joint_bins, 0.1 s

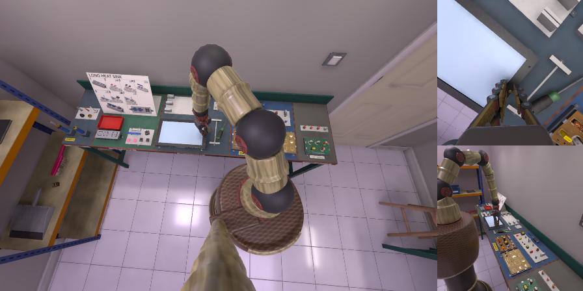R joints -15 37 40 89 -1 14 -5, 525 136 41, 1 0 -100, 36 -93 1, 17. Torso joints 423. Base. Camera 34 179 1053, 34 -10 -93, -27 -96 0

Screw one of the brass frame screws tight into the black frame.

128 128 128 128 132 128 81 33 128 128 128 128
